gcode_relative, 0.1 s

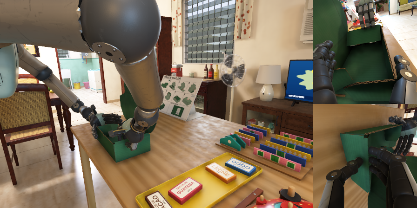R 434 -121 86, 2 75 -67, 2 67 75, 11, tips 0 -13 145, 23 16 147, 0 15 147, -23 15 147. L 434 88 78, 13 -99 -11, -94 -9 -33, 126, tips 0 73 145, 23 -72 147, 0 -71 147, -23 -72 147. Base. Camera 151 -751 411, 55 80 -25, 82 -58 -4

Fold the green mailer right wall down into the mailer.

T1 G91 G1 X-0.1 Y0.1 Z-2.3 A0.0 B0.0 C0.0 S0.0
T1 M100 (middle) 0.0 -1.2 0.0
T2 G91 G1 X0.0 Y0.0 Z0.0 A0.0 B0.0 C0.0 S125.9
